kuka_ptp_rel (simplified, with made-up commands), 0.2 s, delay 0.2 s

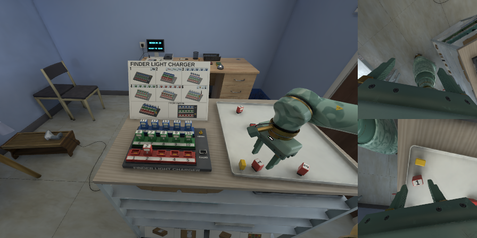R joints 109 95 -103 133 -126 105 -82, 328 -399 73, 1 1 -100, 100 -5 1, 53. L joints -10 108 37 119 153 -119 99, 379 377 232, 0 0 -100, 34 -94 0, 110. Torso joints 281. Base. Head -21 39. Camera 169 -31 468, 73 -28 -62, -36 -93 0

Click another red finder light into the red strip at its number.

R: PTP_REL {A1 -1.53, A2 -0.46, A3 -1.30, A4 -0.42, A5 -0.43, A6 -3.00, A7 1.59}
R: GRIP(55.9)
